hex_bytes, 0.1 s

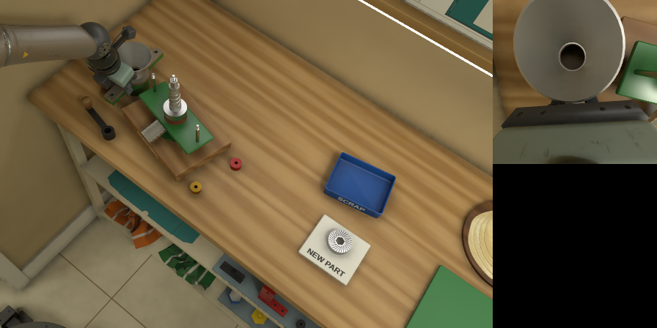R -222 1005 774, 13 97 22, 85 0 -53, 28. Base. Camera 1052, 8 87 49, 100 -10 0

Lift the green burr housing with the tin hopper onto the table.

7FE8008077F37F77FDFCF800800800
